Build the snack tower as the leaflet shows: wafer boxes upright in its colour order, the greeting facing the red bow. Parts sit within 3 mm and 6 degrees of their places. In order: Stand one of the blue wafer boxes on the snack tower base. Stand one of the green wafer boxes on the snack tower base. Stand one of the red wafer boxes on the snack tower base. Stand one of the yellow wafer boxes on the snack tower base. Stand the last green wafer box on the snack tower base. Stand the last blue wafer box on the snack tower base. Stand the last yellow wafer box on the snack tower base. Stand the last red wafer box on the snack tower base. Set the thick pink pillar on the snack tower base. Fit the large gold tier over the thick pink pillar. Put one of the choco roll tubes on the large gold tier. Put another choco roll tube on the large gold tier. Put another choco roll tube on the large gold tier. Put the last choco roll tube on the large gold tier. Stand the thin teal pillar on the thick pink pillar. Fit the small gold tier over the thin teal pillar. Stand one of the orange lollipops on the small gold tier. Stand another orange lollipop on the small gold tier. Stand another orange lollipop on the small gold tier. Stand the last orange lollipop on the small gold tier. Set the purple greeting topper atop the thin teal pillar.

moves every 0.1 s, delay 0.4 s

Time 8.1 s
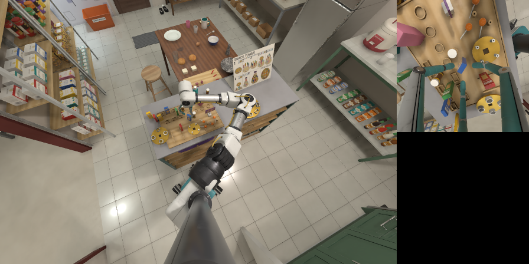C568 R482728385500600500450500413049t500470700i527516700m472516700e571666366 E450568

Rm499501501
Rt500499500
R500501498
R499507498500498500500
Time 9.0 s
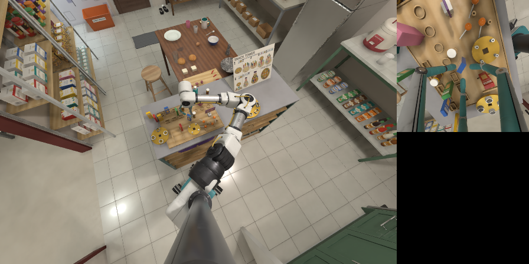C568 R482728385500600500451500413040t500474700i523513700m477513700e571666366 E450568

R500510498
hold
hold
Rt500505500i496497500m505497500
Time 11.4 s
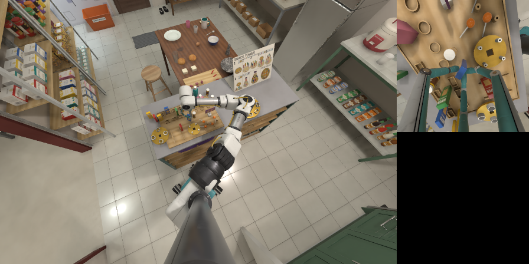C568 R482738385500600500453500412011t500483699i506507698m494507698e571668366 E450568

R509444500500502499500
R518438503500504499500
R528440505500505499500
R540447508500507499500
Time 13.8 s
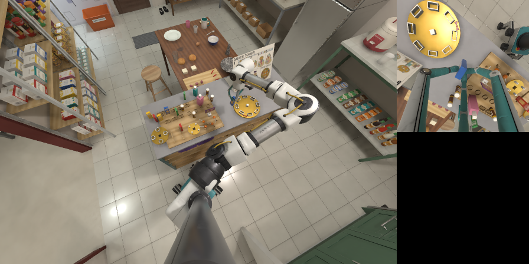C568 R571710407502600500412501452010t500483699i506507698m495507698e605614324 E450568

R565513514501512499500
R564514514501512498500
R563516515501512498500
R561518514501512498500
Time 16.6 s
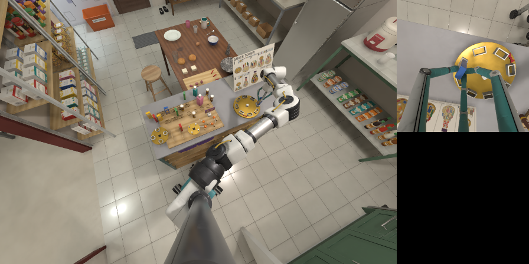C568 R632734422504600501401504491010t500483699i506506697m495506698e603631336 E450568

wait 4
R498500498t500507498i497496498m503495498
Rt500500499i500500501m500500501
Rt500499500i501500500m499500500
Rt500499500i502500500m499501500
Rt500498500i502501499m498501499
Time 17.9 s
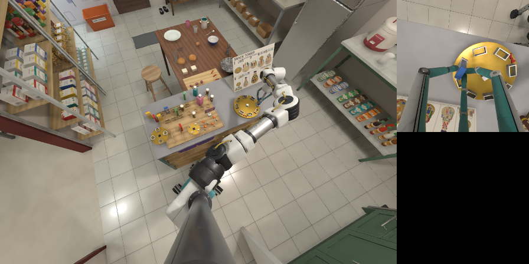C568 R632735422504600501401504491013t500480699i506507698m494508698e603631336 E450568

Rt500502500i504501501m496501501
Ri502500501
hold
hold
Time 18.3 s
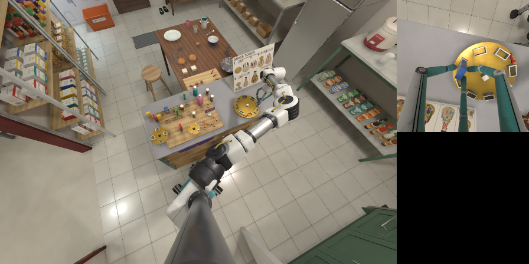C568 R632735422504600501401504491031t500474699i516512698m483512699e603631336 E450568

R499487498i501500500
R497474498t500498500i502501500m498501500
R489459499
R477453501m498500500
R460458504500501500500
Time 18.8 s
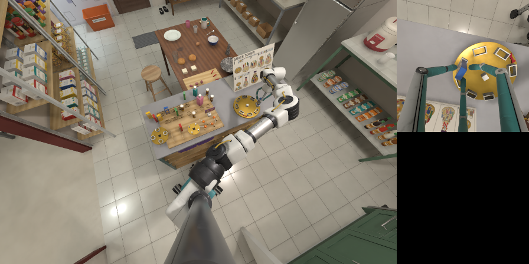C568 R632735422504600501401504491035t500476699i521512699m480513700e603631336 E450568

R446469506
R436482507
R433490507500501501500
R431495507
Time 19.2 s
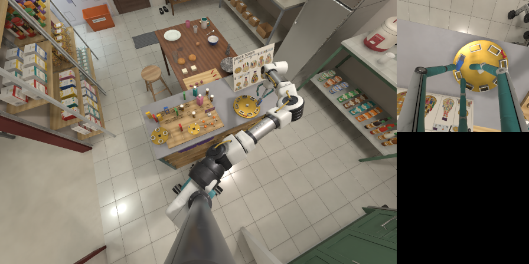C568 R627723423504600501401505491039t500474699i522513699m478513700e603626333 E450568

R431498508500502501500
R431499508
R432499508
R431499507500501501500
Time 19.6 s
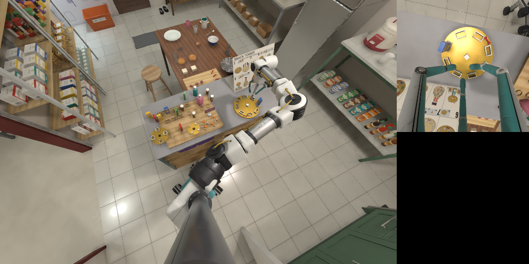C568 R607717425504600501400505492039t500474699i522513699m477513700e603622333 E450568

R432499507500501502500
R432499507
R432499507500501501500
R431499507500501501500
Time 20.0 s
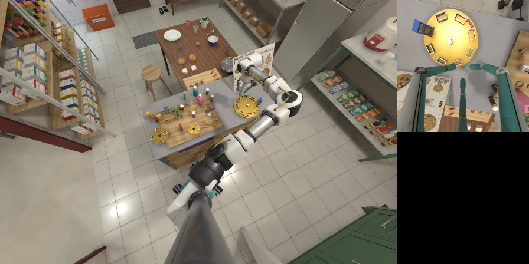C568 R584717428504600501400504494039t500474699i522513699m477513700e600623337 E450568

R431499507500502501500
R432499508
R432499507
R432499507500501501500
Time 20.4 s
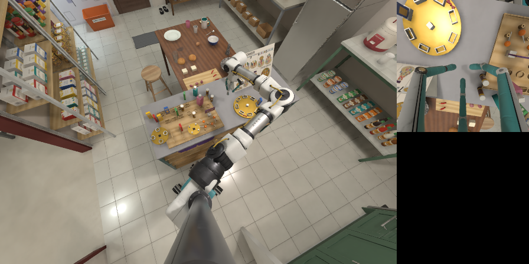C568 R561717431503600501400503495039t500474699i522513699m477513700e596628344 E450568

R432499507
R432498507500501501500
R432499507500501501500
R432499507
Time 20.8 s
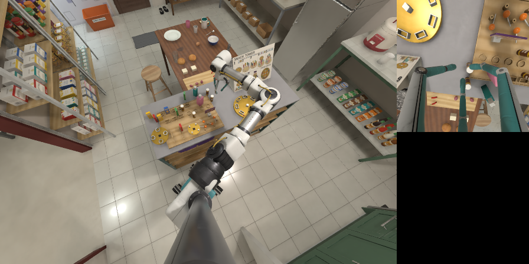C568 R538717434503600500400503496039t500474699i522513699m477513700e589640354 E450568

R432499507500502501500e441537524
R432498506e438528522
R432498506
R433501506501501500500
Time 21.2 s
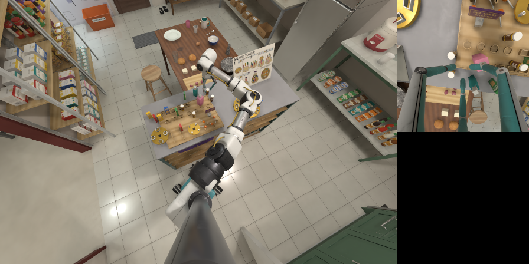C568 R516717437501600500400501497039t500474699i522513699m477513700e575657365 E450568

R434506507
R438515506501501500500
R445523505
R462528503
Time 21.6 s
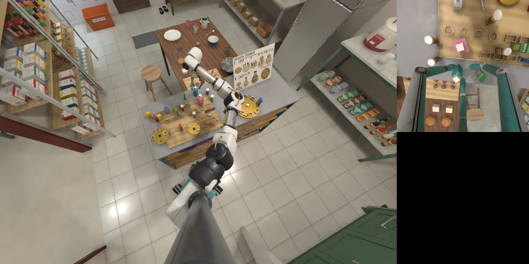C568 R493717439500600499400500499039t500474699i522513699m477513700e555668372 E450568

R478527501501501501500
R493519499
R498509498
hold
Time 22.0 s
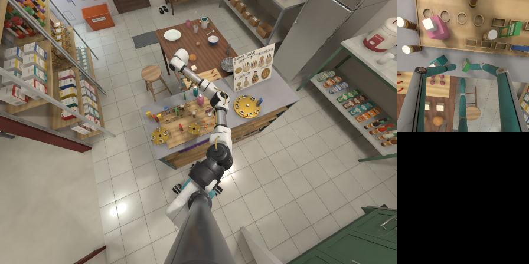C568 R473723442501600499400501500039t500474699i522513699m477513700e535672376 E450568

hold
hold
hold
hold
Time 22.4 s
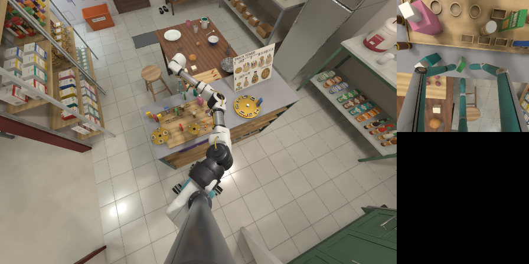C568 R469729442500600500400500501039t500474699i522513699m477513700e531675375 E450568

hold
R501498498
R502498498
hold
R501498498
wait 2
R500505498
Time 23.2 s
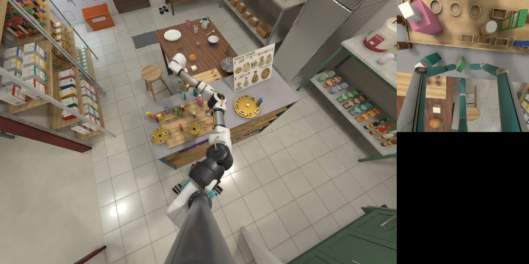C568 R470729442500600500400500501039t500474699i522513699m477513700e531675375 E450568

R500512498
R500518498
R500519498
R500518498
R500516498
R501511498
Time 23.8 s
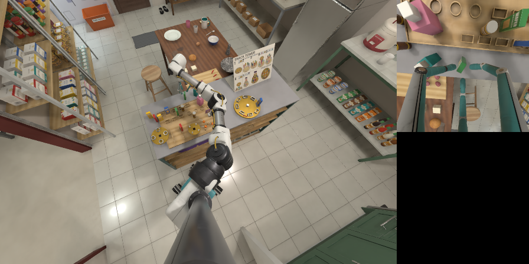C568 R470731442500600500400500501039t500474699i522513699m477513700e531676375 E450568

hold
hold
Rt500502500i498499500m503499500
Rt500504500i496498500m505497500
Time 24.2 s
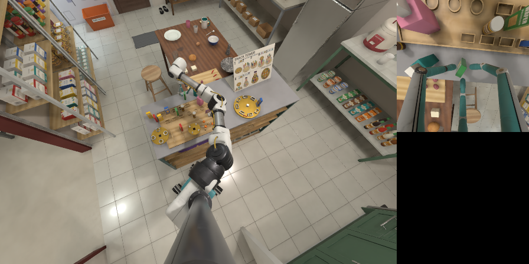C568 R469738442500600500400500501039t500474699i522513699m477513700e531679374 E450568

Rt500504500i496498500
Rt500504500i496498500m505497500
Rt500504500i496498500m505497500
Rt500504500i496498500m505497500
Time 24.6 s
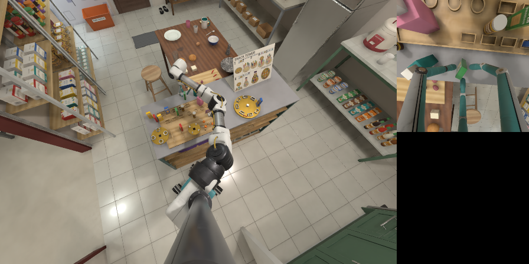C568 R470739442500600500400500501036t500475699i521513699m479512700e532679374 E450568

Rt500504500i496498500m505497500
Rt500499500i496497500m505497500
Rt500499500m500500499
Ri496497500
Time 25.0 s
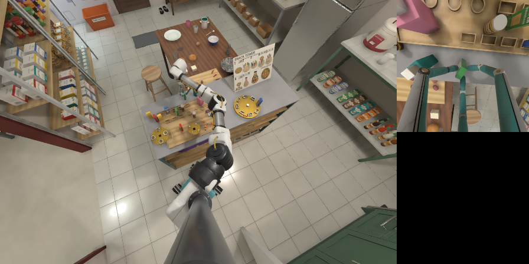C568 R470739442500600500400500501024t500481699i516510699m485508700e532679374 E450568

Ri496497500m498501500
Ri496497500
Rt500502500i499499500m501499500
Rt500506498i495496497m506496497
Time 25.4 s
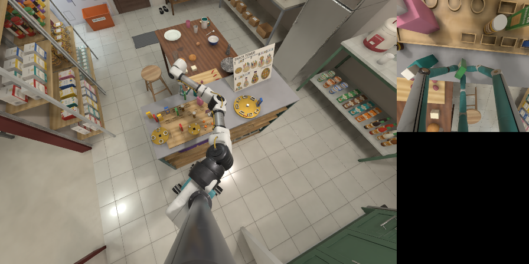C568 R470739442500600500400500501019t500480700i512508699m488507699e532679374 E450568

Rt500511497i490493495m511493496
Rt500512496i488491494m512493495
Rm507494497
Rt500512496i493491497m504494498
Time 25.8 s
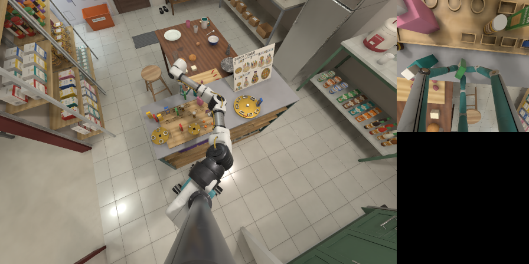C568 R470739442500600500400500501018t500480700i510507700m488508699e532679374 E450568

Rt500511497i494490497m503493498
Ri495489497
hold
hold
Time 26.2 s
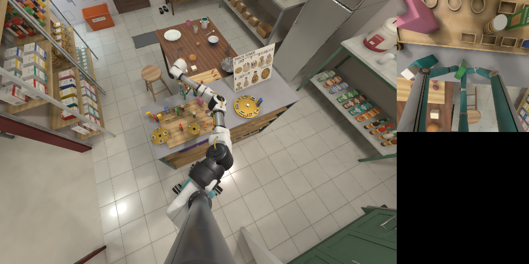C568 R470739442500600500400500501010t500482699i505506698m494506697e532679374 E450568

R500486498
R501472498i496489496m503493498
R504454498
R509443497500499500500
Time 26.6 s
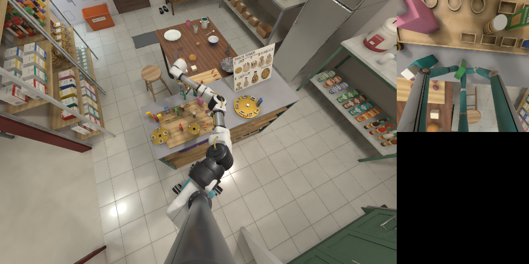C568 R470739442500600500400500501010t500481699i505505698m493505697e532679374 E450568

R517437497500497500500t500512496i497488497m502493499e510470507
R527438497500495499500e522460506
R541448497500493499500e536462502
R553460496500491499500t500513496m500493499e544471497
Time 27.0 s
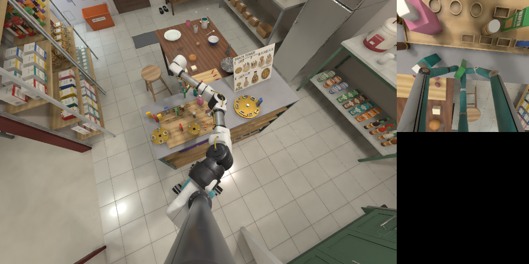C568 R470730442500600500400500501010t500481699i505505698m493505697e532677375 E450568

R562477495500489500500
R566489495500489500500
R568498495500488499500
R569501495500488499500
